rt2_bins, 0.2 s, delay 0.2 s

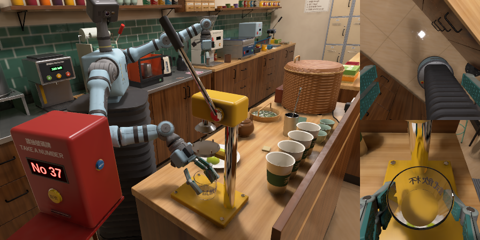R 422 -580 64, 54 -54 -64, -71 -71 0, 76. L 552 211 314, 0 0 -100, 0 -100 0, 120. Camera 328 -1229 584, 3 92 -40, 100 -5 -6

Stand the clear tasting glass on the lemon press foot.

0 128 128 128 128 128 128 105 128 128 128 128 128 128 0
